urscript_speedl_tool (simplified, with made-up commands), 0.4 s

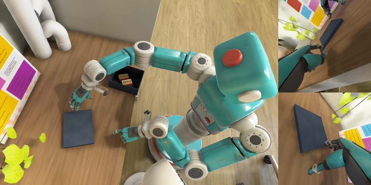R -134 679 296, -1 100 -1, -70 -2 -71, 63, tips 10 -8 81, 14 68 83, 3 70 83, -9 69 80, -19 67 68. L 33 691 177, -23 97 -3, 97 23 12, 0, tips 22 -52 62, 19 -73 80, 4 -26 42, -6 -25 39, -15 -25 36. Camera 725, 12 88 47, 99 -13 0

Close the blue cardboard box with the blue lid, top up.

right: speedl(in_tool([0.016, -0.067, -0.004, 0.00, 0.00, 0.37]), a=5)
right: rq_move(0)
right: set_thumb([0.000, 0.000, 0.000])
right: set_index([0.000, 0.000, 0.000])
right: set_middle([0.000, 0.000, 0.000])
right: set_ring([0.000, 0.000, 0.000])
right: set_little([0.000, 0.000, 0.000])
left: speedl(in_tool([-0.040, -0.116, 0.011, -0.32, -0.02, -0.20]), a=5)
left: rq_move(255)
left: set_thumb([0.000, 0.000, 0.000])
left: set_index([0.000, 0.000, 0.000])
left: set_middle([0.000, 0.000, 0.000])
left: set_ring([0.000, 0.000, 0.000])
left: set_little([0.000, 0.000, 0.000])
